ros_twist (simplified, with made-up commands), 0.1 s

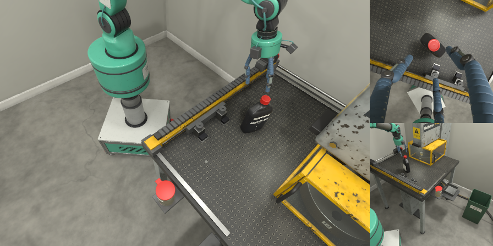R 750 -402 291, 21 -11 -97, 30 -94 17, 90. Camera 466 -1053 878, -2 58 -82, 100 7 3

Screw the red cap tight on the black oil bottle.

twist: {linear: {x: -0.075, y: 0.061, z: 0.046}, angular: {x: -0.20, y: -0.37, z: 0.00}}
gripper: {position: 0.090}
